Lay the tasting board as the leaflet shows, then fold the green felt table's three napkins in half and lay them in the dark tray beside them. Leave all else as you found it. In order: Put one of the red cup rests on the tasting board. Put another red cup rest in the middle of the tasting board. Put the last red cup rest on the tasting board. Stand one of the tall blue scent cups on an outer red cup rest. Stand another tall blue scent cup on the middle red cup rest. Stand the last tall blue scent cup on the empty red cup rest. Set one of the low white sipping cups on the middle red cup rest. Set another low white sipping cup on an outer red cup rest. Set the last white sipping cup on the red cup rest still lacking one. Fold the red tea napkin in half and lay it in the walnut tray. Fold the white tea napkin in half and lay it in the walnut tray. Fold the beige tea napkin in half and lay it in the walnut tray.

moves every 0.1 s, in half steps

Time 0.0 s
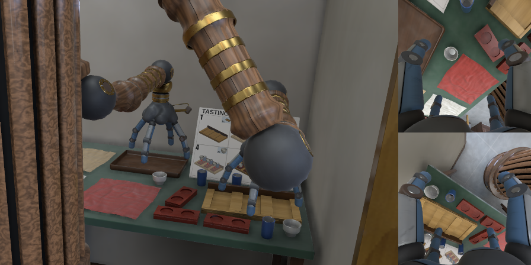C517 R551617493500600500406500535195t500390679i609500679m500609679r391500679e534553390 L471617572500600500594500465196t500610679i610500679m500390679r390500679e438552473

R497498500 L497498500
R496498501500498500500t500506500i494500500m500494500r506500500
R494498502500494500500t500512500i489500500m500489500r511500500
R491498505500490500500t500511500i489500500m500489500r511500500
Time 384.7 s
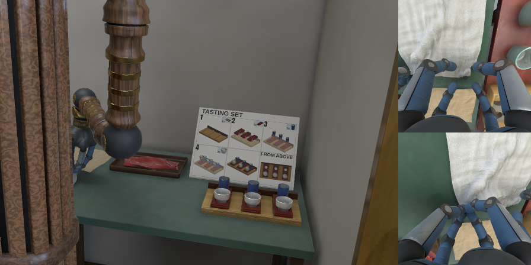C517 R390647585483598503444487582000t500496677i513499669m504516675r488506679e453584492 L349641590500600500418501443060t500540679i540500679m500460679r460500679e335585488

R502506496502500506500
R500504497502500506500 L503498497
hold
hold
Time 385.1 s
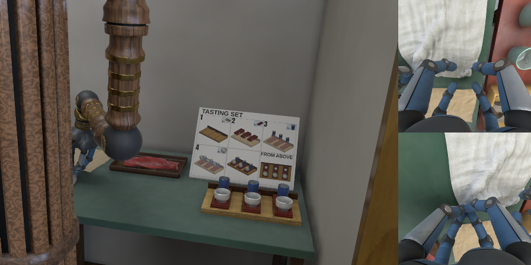C517 R390648585479598504444485582000t500496677i513499669m504516675r488506679e453584490 L349641590500600500418500443060t500540679i539500679m500460679r460500679e334585487

hold
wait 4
L502502499t500499500i499500500m500501500r501500500
L503506497
R499500498 L503510497
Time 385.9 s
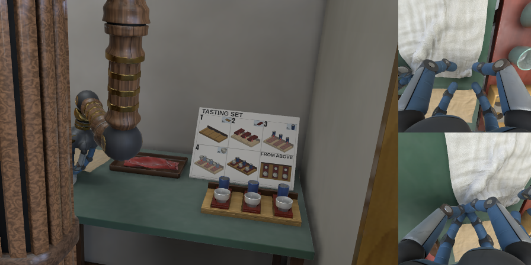C517 R390648585479598504444485582000t500496677i513499669m504516675r488506679e453584490 L350642590500600500418500443058t500539679i539500679m500461679r461500679e334585487

R497500500 L503514497
R497500500 L504520499
R496500501 L507522499
R494500499 L506524498
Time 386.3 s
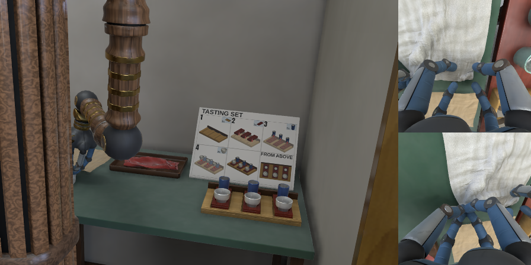C517 R389648586479598504444485582000t500496677i513499669m504516675r488506679e453584491 L350647590500600500418500443058t500539679i539500679m500461679r461500679e334585487

R494498499 L506524498
R496498498500498500500 L504520499
R497498500 L504516499
R497500500500500500500 L504510499
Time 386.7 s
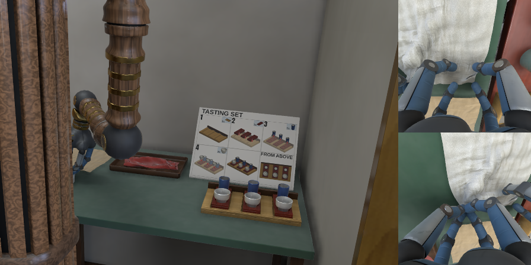C517 R388648586480598504444485581000t500496677i513499669m504516675r488506679e453584492 L351651590500600500418500443058t500539679i539500679m500461679r461500679e334585487

L504508499
L503504497498500501500
hold
hold
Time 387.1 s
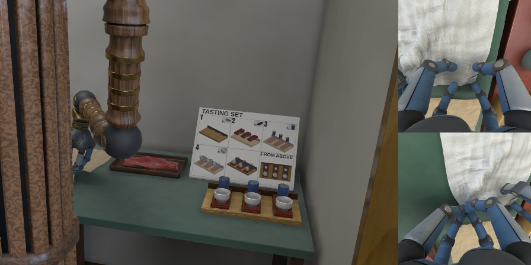C517 R388648586480598504444485582000t500496677i513499669m504516675r488506679e453584492 L351652590500600499418500443058t500539679i539500679m500461679r461500679e335585488

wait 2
L500502497
hold
L502502499
L502502499
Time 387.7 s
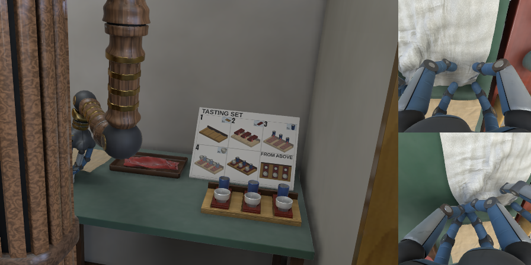C517 R388648586480598504444485582000t500496677i513499669m504516675r488506679e453584492 L351653590500600499418500443058t500539679i539500679m500461679r461500679e335585487

L502502499
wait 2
Lt500495500i495500500m500505500r505500500
L500504497
Lt500495500i495500500r506500500
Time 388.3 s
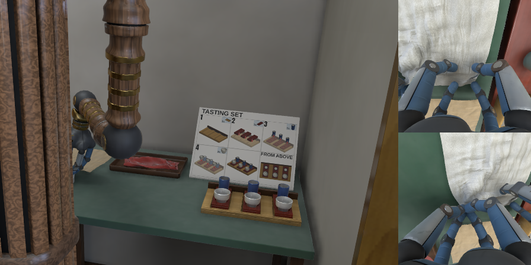C517 R388648586480598504444485582000t500496677i513499669m504516675r488506679e453584492 L352653590500600500418500443053t500536679i536500679m500464679r464500679e335585488

Lt500494500i494500500m500505500r506500500
L502504499i495500500m500505500r506500500
Lt500494500i494500500m500505500r506500500
Lt500494500i494500500m500505500r506500500
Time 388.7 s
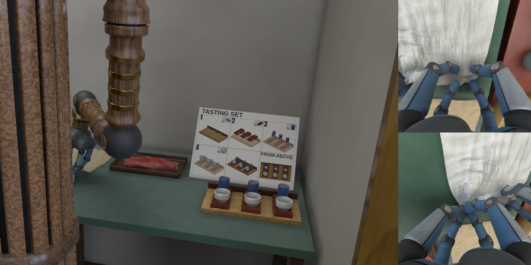C517 R388648586480598504444485582000t500496677i513499669m504516675r488506679e453584492 L351653590500600499418499443043t500531679i530500679m500469679r471500679e335585488

Lt500497500i494500500m500505500r506500500
Lt500500499i494500500m500505500r506500500
Li494500500m500505500r506500500
Li494500500m500505500r506500500
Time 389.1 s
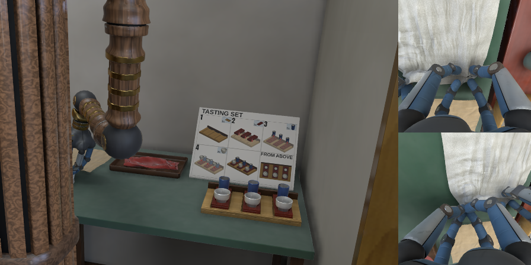C517 R388648586480598504444485582000t500496677i513499669m504516675r488506679e453584492 L352653590500600499418500443035t500529679i524501680m500474679r478500680e335585488

Li493499499m500505500r506500499
L497506497i493499499m500506499r507500499
Li499499499m500506499r506500499
Lm499500500r505500500
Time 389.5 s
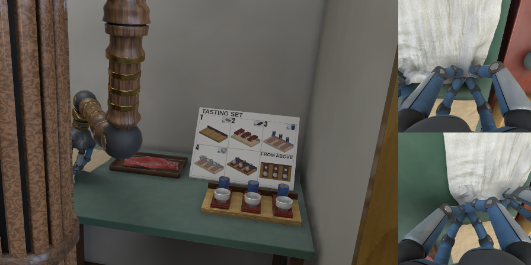C517 R388648586480598504444485582000t500496677i513499669m504516675r488506679e453584492 L352653590500600499418500443030t500529678i518500679m500479679r485500679e335585488

Lm500498500r505500500
Lr505500500
Lr505500500
Lr505500500
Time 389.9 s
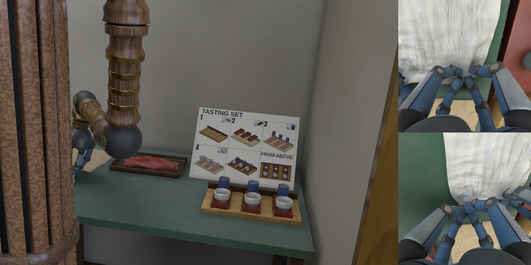C517 R388648586480598504444485582000t500496677i513499669m504516675r488506679e453584492 L351653590500600500418500443031t500529678i520500679m501478678r490500679e335585488

Lr506500501
Lr507500501
Lm499500500r507500500
Lt500490496i485500492m499515493r516500488
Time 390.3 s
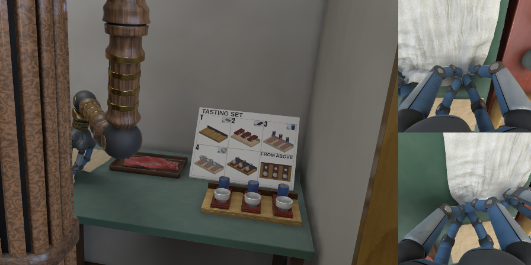C517 R388648586480598504444485582000t500496677i513499669m504516675r488506679e453584492 L351653590500600500418500443032t500529678i520500679m501477679r495500681e335585488

L503508495t500480489i471500481m499529482r529500474
L502504496t500475485i462500473m499537474r536499464
Lr537498467
L500504497t500481489i466499476r537498468
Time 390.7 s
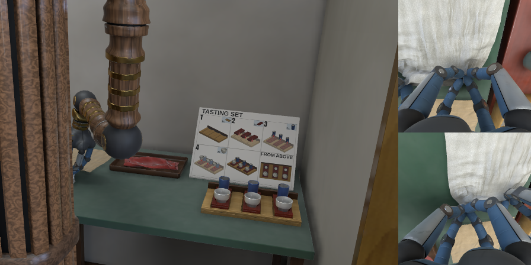C517 R388648586480598504444485582000t500496677i513499669m504516675r488506679e453584492 L351653590500600500418500443018t500520674i515500676m500483676r496502678e335585488

hold
hold
L500506497
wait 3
L500504497
hold
hold
R500496497 L500502497502500499500
R500494497 L500498497500500497500
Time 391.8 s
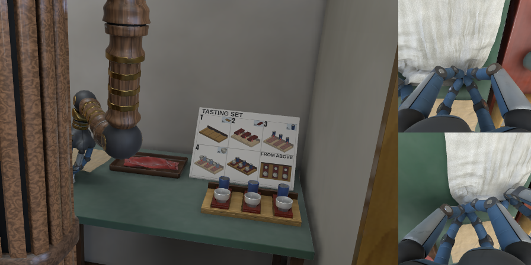C517 R388648586480598504444485582000t500496677i513499669m504516675r488506679e453584492 L351653590500600500418500443018t500520674i515500676m500482677r496502678e335585487

R500492497 L500494500499500496500
R500492497500500497500 L500488500499500493500
R502490496 L498482501499500493500
R502486496 L497478500499500493500r538498468
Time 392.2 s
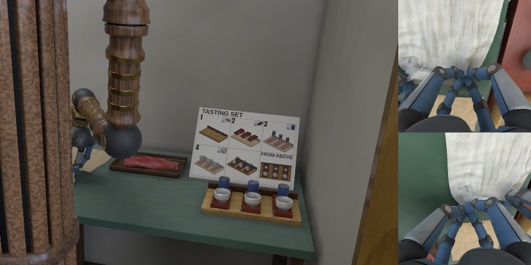C517 R388646586481598504444486582000t500496677i513499669m504516675r488506679e453584493 L351650590505600499418504443018t500520675i514500675m500483677r496502678e335585488

R501486494499500498500 L500478500498498491500
R499488496 L500478500500500490500
R500488497500500497500 L498478501500500490500
R502486496 L499480498498500491500
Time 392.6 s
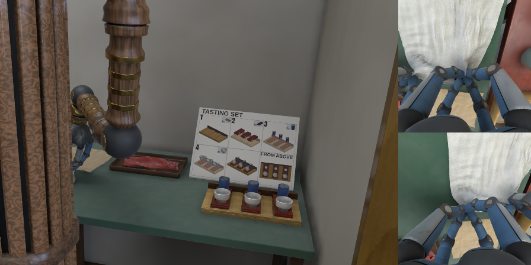C517 R388644585482598503444487582000t500496677i513499669m504516675r488506679e453584493 L351646591512599499419509442017t500519674i514500675m500483676r496502678e335585488

R502486496 L500482500498500491500r539498469
R500490497 L500484500498500494500
R502494499499500498500 L500488500499500496500
R503494497 L500490500500500497500
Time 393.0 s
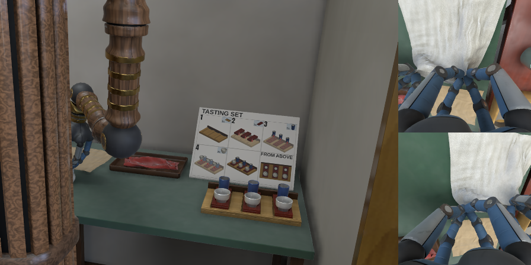C517 R388642585483599503443488582000t500496677i513499669m504516675r488506679e453583494 L351643591517599497419512442016t500519675i515501676m500484676r496503679e335585489

L502494499r540497468
R500498497
hold
Li467499476
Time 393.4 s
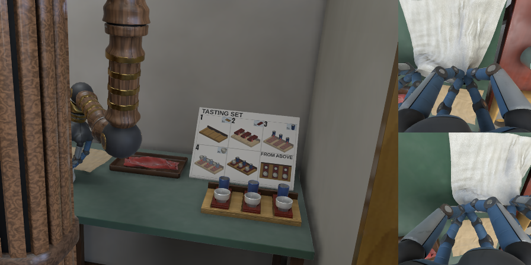C517 R388642585483599503443488582000t500496677i513499669m504516675r488506679e453583494 L351642591517598497419513442014t500519675i514500675m501486675r496503679e335585489

hold
Lm499530478
hold
R504494499503500500500 L504494499
R510488500 L507488499503500500500
R516480500504502499500 L514480502506498498500
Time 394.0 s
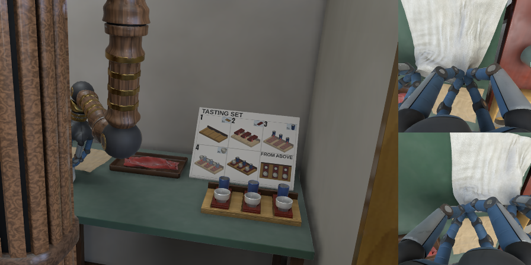C517 R389640585483598504444487582000t500496677i513499669m504516675r488506679e453584493 L352641591517598499419513442013t500519675i514501675m502487675r496504680e335585489

R520474502509502498500 L520472502509498498500
R525466503512502498500 L525462503509498498500r541496468
R529458505513502497500 L529456505512498498500
R532454505513502497500 L532454508513498497500
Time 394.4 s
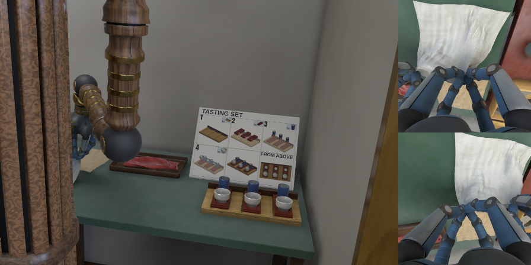C517 R394632587485598513445481581000t500496677i513499669m504516675r488506678e453584488 L358633593519598507421519442012t500520675i514500676m503488674r496504680e335585487

R533456507513502497500 L533454507513498497500t500482488
R535456508513502497500 L533454507513498497500r542496467
R533456507513504497500 L531454506512498498500
R533456507513504497500 L533454507512498498500
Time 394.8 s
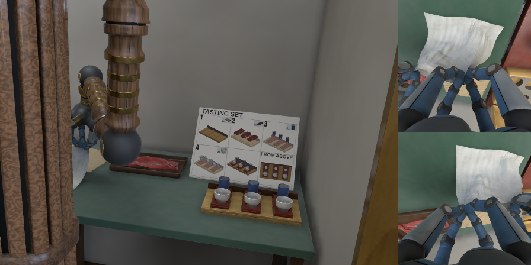C517 R402622589487596523446474580000t500496677i513499669m504516675r489506678e454585484 L365623595520597516422525443011t500520675i514501676m503489674r496504680e335585486

R535458508512502498500 L537456508512498498500t500481488
R539462510510502497500 L539460510510498497500m497526480
R543466512510502497500 L543464512510498497500i467499476
R546468512509502498500 L543468512510498497500r543496467
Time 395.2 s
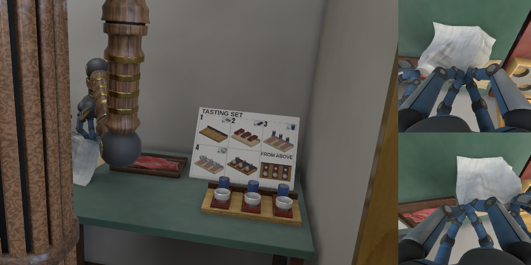C517 R410614592488595530447468578000t500496677i513499669m504516675r489506678e454585481 L373615598521595524423531444011t500520675i514500676m503489674r496504680e335585487

R546468512509502498500 L546468512509500498500
R546470512509502498500 L546468512509500498500m497526480
R547472511509502498500m496469478 L546470512509498498500m496526480r544496466
R544470511509502498500 L546472512509498498500t500481488
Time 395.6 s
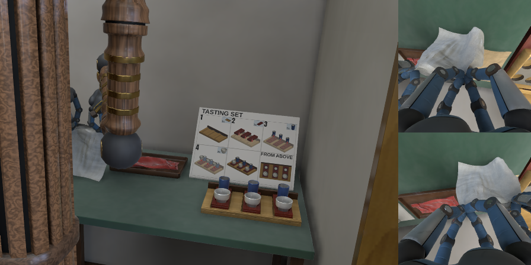C517 R420608595489593536447464577000t500496677i513499669m504516675r489506678e455585479 L383608602522593530424535445010t500519675i514500676m504490673r496504681e337585491

R544470511509502498500 L546470512509498498500
R547470514509502498500 L547470511509500498500i466500475r545496466
R546470512507500497500 L546470512509500498500m496526480
R546470512507502497500 L547468514509498498500t500481487r545496465
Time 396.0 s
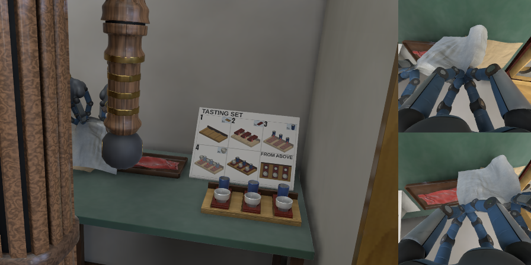C517 R430601599491591541447460575000t500496677i513499669m504516675r489506678e456585479 L393602605523591536425540447009t500519675i514501677m504491673r496504681e340585495

R546470512509502498500 L546470512509498498500m496526480
R546472512509502498500 L546470512509498498500i466499474
R544472513509502498500 L546470512509500498500
R544474516509502498500 L545472515507500499500
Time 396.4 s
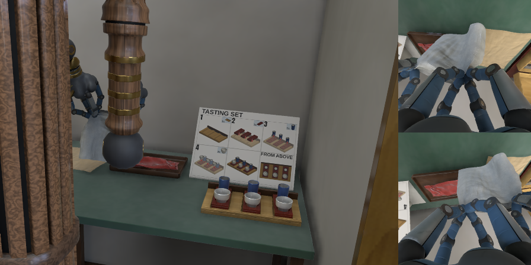C517 R440595602493588547448456573000t500496677i513499669m504516675r489506678e456585479 L403595609523588541426543449009t500519675i514501677m504491673r496504681e343585500

R546476519 L546476519506498498500
R547480524 L547482524
R545484528 L545486528
R544488529 L544488529500502500500
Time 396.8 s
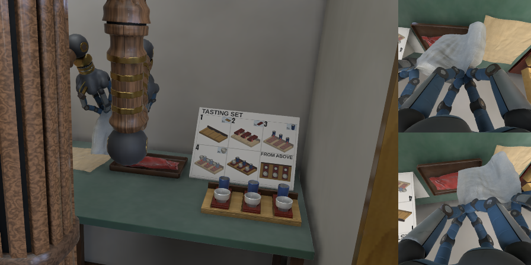C517 R450592608493587548448456573000t500496677i513499669m504516675r489506678e458585485 L413592615523587543426545449009t500519675i514501677m504491673r496504681e348584508

R544490529 L544488529
R544490529500500500500 L544488529498500501500
R545490531 L544490529
R545490531500500500500 L543490532499500498500
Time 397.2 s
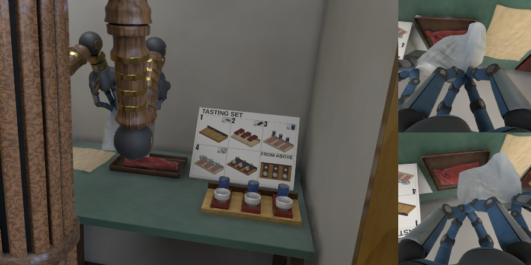C517 R460590616493588548448456573000t500496677i513499669m504516675r489506678e461584493 L423590622523588542426543449009t500519675i514501677m504491673r496504681e355582518

R545490531 L543490532
R542490530498500501500 L542490533500500500500
R539490533 L539490533
R536492538497500500500 L536492538497502500500
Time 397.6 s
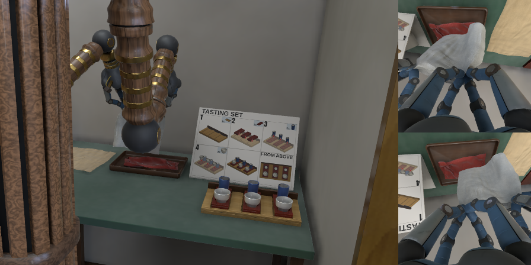C517 R470588623492588546448457574000t500496677i513499669m504516675r489506678e465582501 L433589630523588541426543448009t500519675i514501677m504491673r496504681e362578527

R531496542497500500500 L531496542494502499500
R526498548496500501500 L525498547
R520500551494500499500 L519500549496500501500
R515498547494498499500 L515500547496502501500
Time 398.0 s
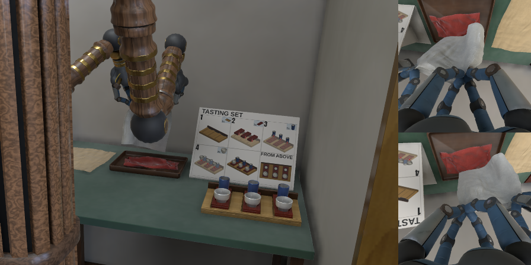C517 R475589634492590542448460575000t500496677i513499669m504516675r489506678e469578513 L438589641522590537425540447009t500519675i514500677m504491673r496504681e368573538

R511500540 L511498540494502499500
R508498529498500501500 L507498531
R505498519 L505498522
R503498510500500500500 L503498510500500500500
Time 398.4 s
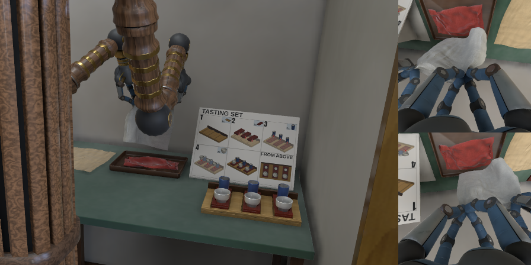C517 R477589640490591540448461576000t500496677i513499669m504516675r489506678e471574520 L440589647523591534425539447009t500519675i514500677m504491673r496504681e371569544

hold
hold
L496500498
hold
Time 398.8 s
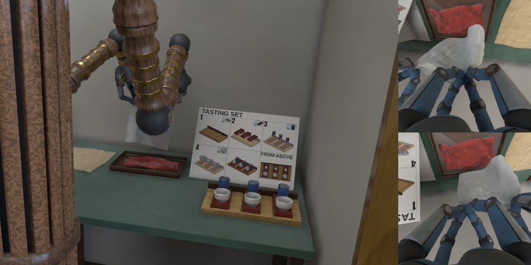C517 R477589641490591540447461576000t500496677i513499669m504516675r489506678e471574521 L440589648522591534425538447009t500519675i514500677m504491673r496504681e371568545

hold
hold
hold
hold
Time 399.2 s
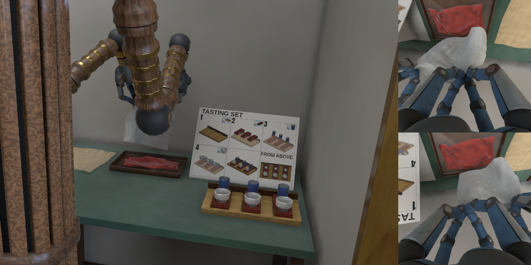C517 R477589641490591540447461576000t500496677i513499669m504516675r489506678e471574521 L440589648522591534425538447009t500519675i514500677m504491673r496504681e371568545

R496496498 L495498497
R493496498
hold
hold
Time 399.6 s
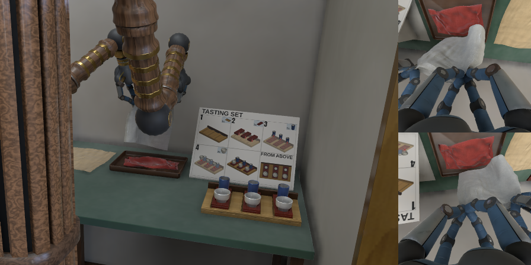C517 R477589641491591540447461576000t500496677i513499669m504516675r489506678e471574521 L440589647522591534425539447009t500519675i514500677m504491673r496504681e371569545

R499498498
hold
hold
hold
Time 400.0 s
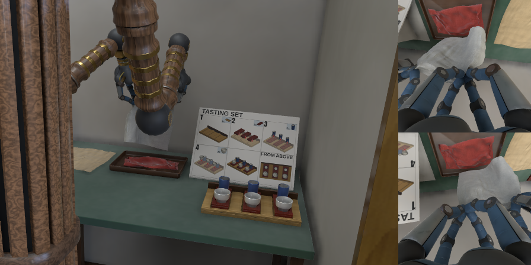C517 R477589641490591540447461576000t500496677i513499669m504516675r489506678e471574521 L440589647522591534425538447009t500519675i514500677m504491673r496504681e371569545

hold
hold
hold
hold
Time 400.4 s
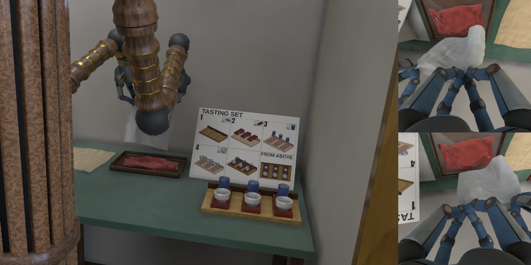C517 R477589641491591540447461576000t500496677i513499669m504516675r489506678e471574521 L440589647522591534425538447009t500519675i514500677m504491673r496504681e371569545

hold
hold
hold
hold
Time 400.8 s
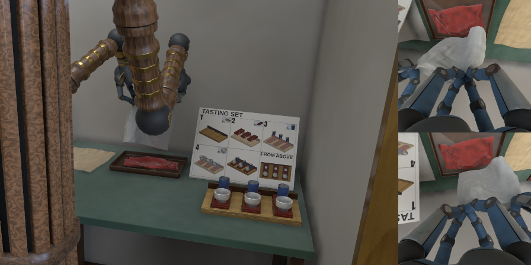C517 R477589641491591540447461576000t500496677i513499669m504516675r489506678e471574521 L440589647522591534425538447009t500519675i514500677m504491673r496504681e371569545

hold
hold
hold
hold
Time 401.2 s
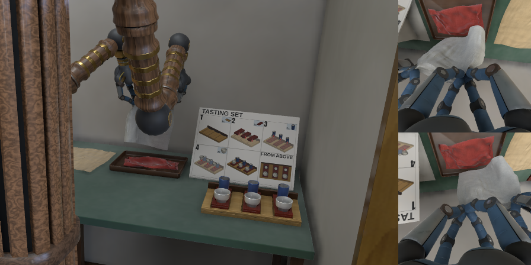C517 R477589641490591540447461576000t500496677i513499669m504516675r489506678e471574521 L440589647522591534425538447009t500519675i514500677m504491673r496504681e371569545

hold
hold
hold
hold
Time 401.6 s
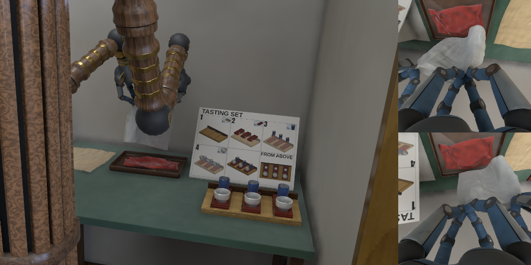C517 R477589641490591540447461576000t500496677i513499669m504516675r489506678e471574521 L440589647522591534425538447009t500519675i514500677m504491673r496504681e371569545

hold
hold
R500498503499500498500 L500498503
R502498509500500497500 L503500510502500499500
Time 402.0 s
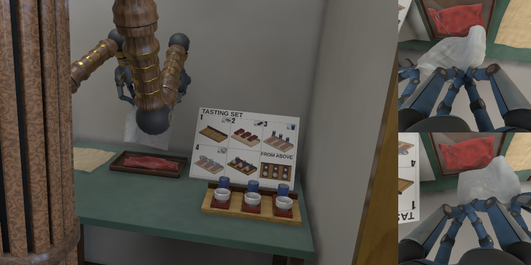C517 R477589641491591540447462576000t500496677i513499669m504516675r489506678e471574521 L440589648523591534425539447009t500519675i514500677m504491673r496504681e371568545

R505496516502500496500 L507502515502500496500
R509494521502500493500 L509504521503498495500
R510492525502500490500 L511506527503498495500
R511494530502500490500 L514506530505500493500
